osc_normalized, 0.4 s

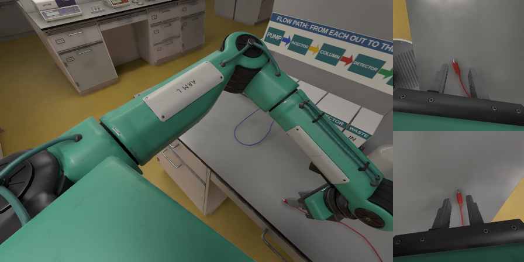R 333 -554 58, 21 -36 -91, -87 -50 -1, 28. L 444 -89 56, 21 36 -91, 86 -50 0, 37. Base. Camera 118 42 573, 54 38 -75, 57 -82 0

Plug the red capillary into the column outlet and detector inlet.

[0.017, -0.020, -0.170, 0.000, 0.000, 0.000, 0.49, 0.011, 0.018, -0.163, 0.000, 0.000, 0.000, 0.32, 0.000, 0.000, 0.000]
